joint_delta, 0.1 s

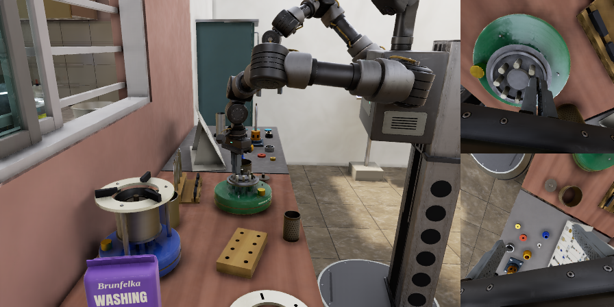R joints 140 11 -131 104 -50 41 -142, 498 -133 353, 1 0 -100, 62 78 0, 110. L joints 100 20 -117 89 -67 10 33, 563 182 118, 0 0 -100, 81 -59 0, 5. Torso joints 662. Base. Camera 300 1251 542, 24 -92 -31, -97 -26 0

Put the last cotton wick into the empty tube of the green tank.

R498497498493499504496500 L484497495489511491494495 T499 B500500500
